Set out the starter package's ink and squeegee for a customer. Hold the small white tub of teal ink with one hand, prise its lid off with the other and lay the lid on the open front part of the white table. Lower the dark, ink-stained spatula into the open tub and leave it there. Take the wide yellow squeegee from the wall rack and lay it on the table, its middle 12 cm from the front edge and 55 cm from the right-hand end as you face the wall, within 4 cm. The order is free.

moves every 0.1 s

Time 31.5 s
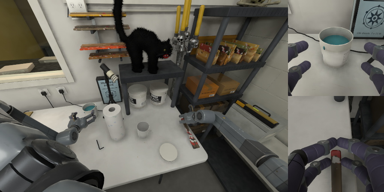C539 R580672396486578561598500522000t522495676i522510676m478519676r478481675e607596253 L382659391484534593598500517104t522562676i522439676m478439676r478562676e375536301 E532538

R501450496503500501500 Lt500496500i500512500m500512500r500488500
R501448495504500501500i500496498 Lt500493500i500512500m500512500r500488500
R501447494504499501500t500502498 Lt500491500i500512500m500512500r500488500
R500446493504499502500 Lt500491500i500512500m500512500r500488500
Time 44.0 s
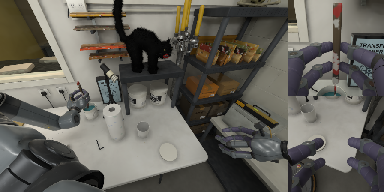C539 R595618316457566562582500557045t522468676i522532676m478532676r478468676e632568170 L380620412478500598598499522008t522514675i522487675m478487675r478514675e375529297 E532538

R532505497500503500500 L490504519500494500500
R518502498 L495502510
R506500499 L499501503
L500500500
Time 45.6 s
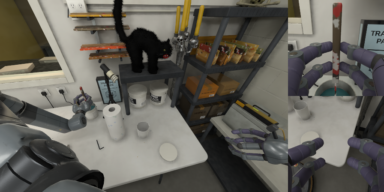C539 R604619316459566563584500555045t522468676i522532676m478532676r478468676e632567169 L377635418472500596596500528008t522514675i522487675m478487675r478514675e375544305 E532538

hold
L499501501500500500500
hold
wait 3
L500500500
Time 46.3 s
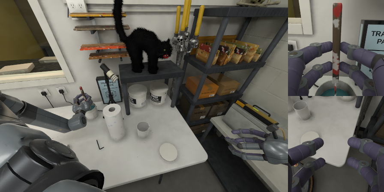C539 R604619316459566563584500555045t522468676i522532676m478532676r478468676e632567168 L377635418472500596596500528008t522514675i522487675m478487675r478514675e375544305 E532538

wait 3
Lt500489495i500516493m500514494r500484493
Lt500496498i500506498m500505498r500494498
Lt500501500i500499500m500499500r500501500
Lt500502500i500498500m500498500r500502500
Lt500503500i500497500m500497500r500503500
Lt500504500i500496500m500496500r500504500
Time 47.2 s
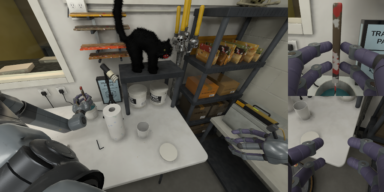C539 R604619315459566563584500555045t522468676i522532676m478532676r478468676e632567168 L377635418472500596596500528015t522517675i522483675m478483675r478517676e375543304 E532538

Lt500505500i500495500m500495500r500505500
Li500495500
R500500500 Lm500497500r500503500
Lt500501501m500498501
hold
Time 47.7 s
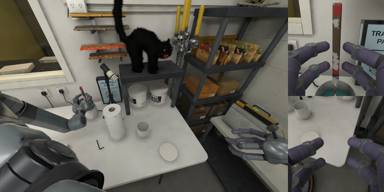C539 R604619316459566563584500555045t522468676i522532676m478532676r478468676e632567168 L377635418472500596596500528024t522522675i522478676m478479675r478522676e375543304 E532538

hold
hold
L503501491t500507500i500493500m500493500r500507500
L506502480499500500500
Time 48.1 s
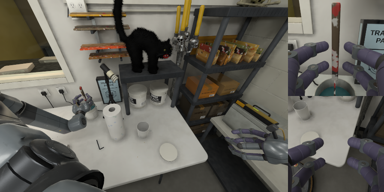C539 R604619315459566563584500555045t522468676i522532676m478532676r478468676e632567168 L378636415473500596596500527032t522526676i522475676m478475676r478525676e375543304 E532538

L508500472t500506500
L509494469500499499500i500497500r500503500
L511480472502497494500
L510466478503495490500
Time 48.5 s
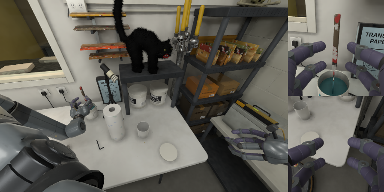C539 R604619316459566563584500555045t522468676i522532676m478532676r478468676e632567168 L383630402470501595595494530040t522529676i522471676m478471676r478529676e375536301 E532538

L510455486504494487500
L510449493505493484500
L510447498506493484500e500470470
L510447501507494484500
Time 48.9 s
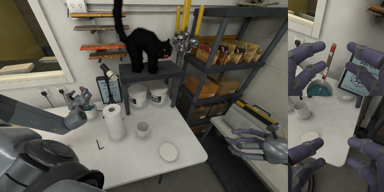C539 R604619316459566563584500555045t522468676i522532676m478532676r478468676e632567168 L386607399460503592587470538040t522529676i522470676m478471676r478530676e376520290 E532538

L511448506508495485500
L511449510509496486500
L513450515510497486500
L513451518511498487500e494503485
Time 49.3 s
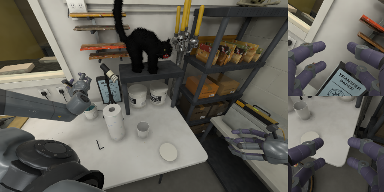C539 R604619316459566563584500555045t522468676i522532676m478532676r478468676e632567168 L392585404456500590575446537040t522529676i522470676m478471676r478530676e376514280 E532538

L513451518511499487500
L513452518511499487500
L515452519511500487500
L516452519510501487500
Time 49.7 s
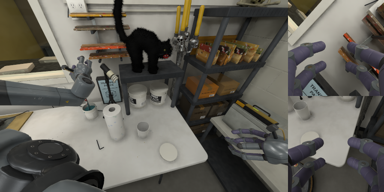C539 R604619316459566563584500555045t522468676i522532676m478532676r478468676e632567168 L398563413454495589562426528040t522529676i522470676m478471676r478530676e373518276 E532538

L517453519509502487500e494514502
L519454518509503486500e493517504
L521454518508504486500
L522455518508505486500
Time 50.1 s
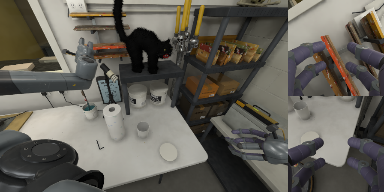C539 R604619316459566563584500555045t522468676i522532676m478532676r478468676e632567168 L407542421457494590545412515040t522529676i522470676m478471676r478530676e371524278 E532538

L524456518507506485500
L526457518506507485500
L527457518505508485500
L528458517504508485500e501520524
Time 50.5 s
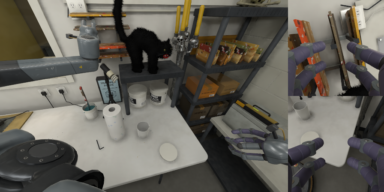C539 R604619316459566563584500555045t522468676i522532676m478532676r478468676e632567168 L419523429465496594523403504040t522529676i522470676m478471676r478530676e370531286 E532538

L530459517502509485500e504522529
L530461517502509485500e506523531
L525467514501508488500e508523530
L519475511501507491500
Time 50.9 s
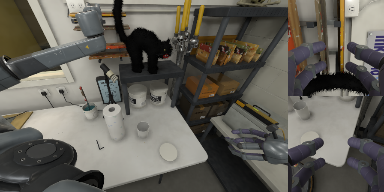C539 R604619315459566563584500555045t522468676i522532676m478532676r478468676e632567168 L431507436476501597503400501040t522529676i522470676m478471676r478530676e373542300 E532538

L510486505501504495500
L503496501
L500499499501500500500
hold
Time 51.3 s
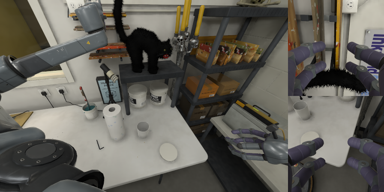C539 R604619316459566563584500555045t522468676i522532676m478532676r478468676e632567168 L433505437478500598500400500040t522529676i522470676m478471676r478530676e375545304 E532538

L500500502
L498499511
L495499522
L492500533
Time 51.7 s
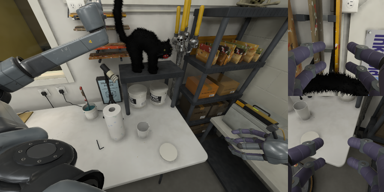C539 R604619316459566563584500555045t522468676i522532676m478532676r478468676e632567168 L431504444479500598500400500040t522529676i522470676m478471676r478530676e376548308 E532538

L491499539
L492499537501499500500
L493499532
L494498527
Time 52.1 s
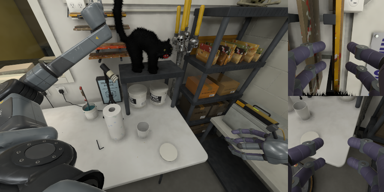C539 R604619315459566563584500555045t522468676i522532676m478532676r478468676e632567168 L427504460478501597500400501040t522529676i522470676m478471676r478530676e386560321 E532538

L495498522
L496499516
L497500512
L498500506
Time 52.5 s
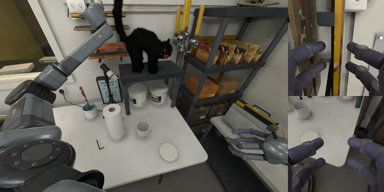C539 R604619315459566563584500555045t522468676i522532676m478532676r478468676e632567168 L426504467478500597500400500040t522529676i522470676m478471676r478530676e393564327 E532538

L499499501
hold
hold
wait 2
Lt500495500i500504500m500506500r500496500
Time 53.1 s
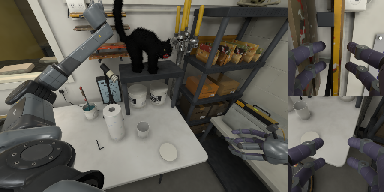C539 R604619315459566563584500555045t522468676i522532676m478532676r478468676e632567168 L426504467478500597500400500040t522529676i522470676m478471676r478530676e393564327 E532538

hold
Lt500495500i500504500m500506500r500496500
Lt500495500i500504500m500506500r500496500
Lt500495500i500504500m500506500r500496500
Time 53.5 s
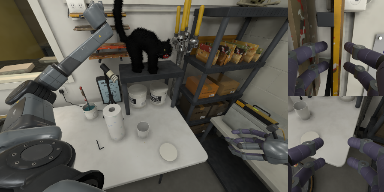C539 R604619316459566563584500555045t522468676i522532676m478532676r478468676e632567168 L426504467478500597500400500029t522523676i522475676m478478676r478525676e393564327 E532538

Lt500495500i500504500m500506500r500496500
Lt500495500i500504500m500506500r500496500
Lt500495500i500504500m500506500r500496500
Lt500495500i500504500m500506500r500496500
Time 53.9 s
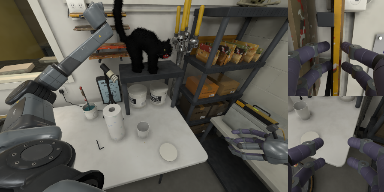C539 R604619316459566563584500555045t522468676i522532676m478532676r478468676e632567168 L426504467478500597500400500018t522517676i522480676m478485676r478520676e393564327 E532538

Lt500495499i500504500m500506499r500496500
Lt500495500i500504500m500506499r500496500
Lt500499500i500504500m500501499r500496500
Li500504500r500496500
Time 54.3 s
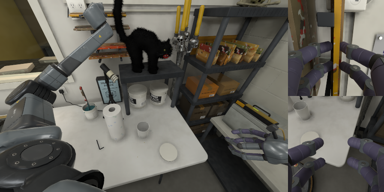C539 R604619316459566563584500555045t522468676i522532676m478532676r478468676e632567168 L426504467478500597500400500010t522513677i522484676m478487677r478516676e393564327 E532538

Lt500500499i500504500r500496500
Li500504500r500496500
Li500505500r500501500
Lt500492496i500510495m500512495r500489495
Lt500477488i500531482m500533482r500468482
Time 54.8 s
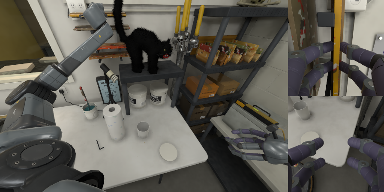C539 R604619315459566563584500555045t522468676i522532676m478532676r478468676e632567168 L426504467478500597500400500005t522513675i522489675m478489675r478513675e393564327 E532538

Lt500464479i500547466m500548466r500451466
Lt500462476i500550462m500551461r500448461
Lr500450462
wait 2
L500491500
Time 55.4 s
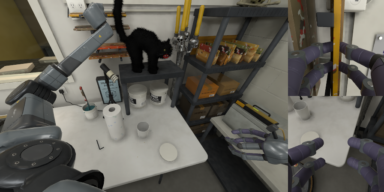C539 R604619316459566563584500555045t522468676i522532676m478532676r478468676e632567168 L426504467478500597500400500002t522510674i522489675m478489675r478511674e393564327 E532538

L500481500
L500472499
L497466497
L485466493
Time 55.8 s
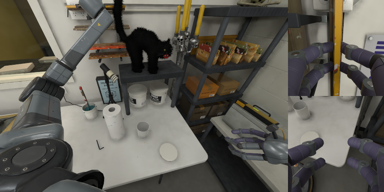C539 R604619315459566563584500555045t522468676i522532676m478532676r478468676e632567168 L424492467478501598500400501002t522511674i522489674m478490674r478511675e399564332 E532538

L470473490
L455485488
L447495487
L446499486
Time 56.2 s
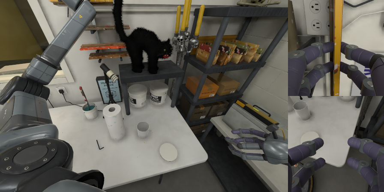C539 R604619315459566563584500555045t522468676i522532676m478532676r478468676e632567168 L405487462478501597500400500002t522511674i522489674m478490674r478511675e391559325 E532538

L451497482
L468495474e463468450
L484496467e470474451
L490498462e477484456
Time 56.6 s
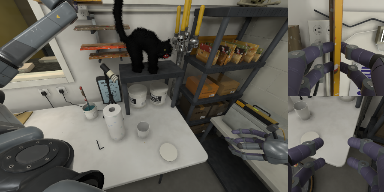C539 R604619315459566563584500555045t522468676i522532676m478532676r478468676e632567168 L392487450478500598500400500002t522511674i522489674m478490674r478511675e375547305 E532538

L496498456e479485451
L503500450e482486449
L507500445e486490450
L509501444502499501500e489495450
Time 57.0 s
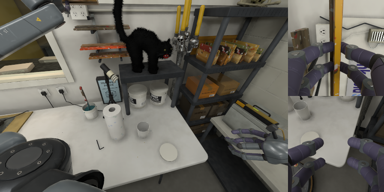C539 R604619315459566563584500555045t522468676i522532676m478532676r478468676e632567168 L393488428477499597500400499002t522511674i522489674m478490674r478511675e367542282 E532538

L513508448505497502500e492501454
L516517455507494503500e494508463
L517526469510491504500
L517531482513489505500
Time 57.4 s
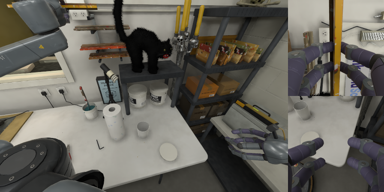C539 R604619316459566563584500555045t522468676i522532676m478532676r478468676e632567168 L399497410467487594505401487002t522511674i522489674m478490674r478511675e364544266 E532538

L518533491515489506500
L519533495515489506500
L519533496514489507500
L519534496514488508500
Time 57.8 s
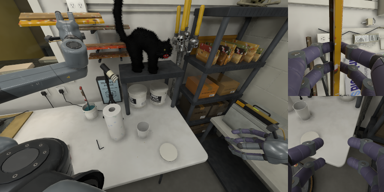C539 R604619315459566563584500555045t522468676i522532676m478532676r478468676e632567168 L405512407455465582517406469002t522511674i522489674m478490674r478511675e364544271 E532538

L518538494515489509500e506504538
L519543490514490509500e507507538
L517546485512493508500e507505530
L515547480511496507500e505504522
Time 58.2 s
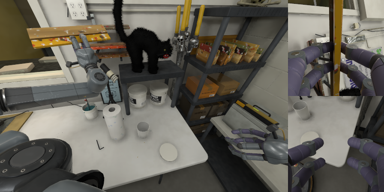C539 R604619315459566563584500555045t522468676i522532676m478532676r478468676e632567168 L412531401451446568532416456002t522511674i522490674m478490674r478511675e367546285 E532538

L512546475508500506500
L510544471506503504500
L507543468503506501500
L505542467501509500500
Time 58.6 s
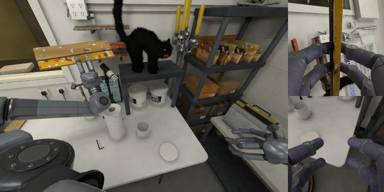C539 R604619315459566563584500555045t522468676i522532676m478532676r478468676e632567168 L416551388457440568532420449002t522511674i522490674m478490674r478511675e368545287 E532538

L503540465499512499500
L501539462498514499500t500464477i500550462m500550463r500450461e498485481
L499537461496515498500
L498537461495516498500
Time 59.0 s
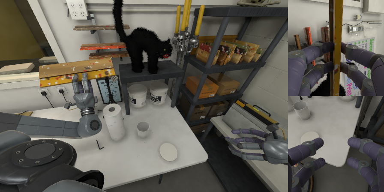C539 R604619315459566563584500555045t522468676i522532676m478532676r478468676e632567168 L416570372472446579518416449002t522511674i522490674m478490674r478511675e367537278 E532538

L498537460494517498500
L498537461494518499500
L498537461494518499500
L497537461494518499500
